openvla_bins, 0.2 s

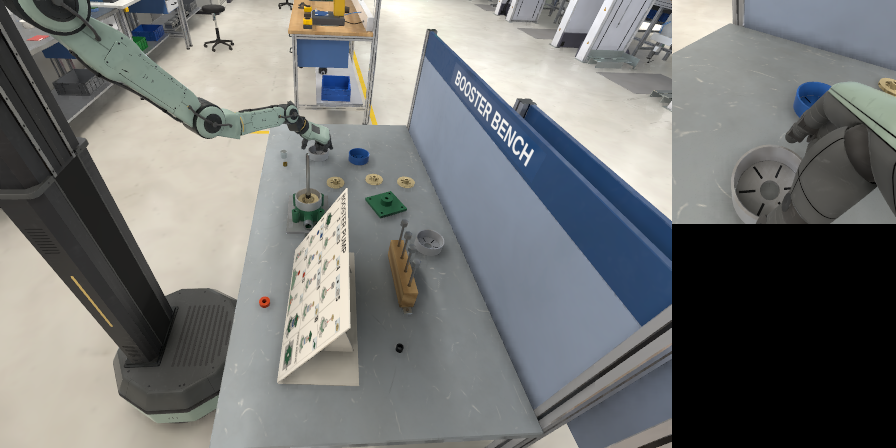R -78 -342 1458, -7 37 92, 100 -1 9, 72, tips 19 -7 149, 20 114 151, 8 52 89, -13 49 79. Base. Camera 808, 4 -73 -68

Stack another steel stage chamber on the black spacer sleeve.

128 134 138 128 128 128 160 128 128 128 128 128 128 128 128 128 128 128 128 128 128 128
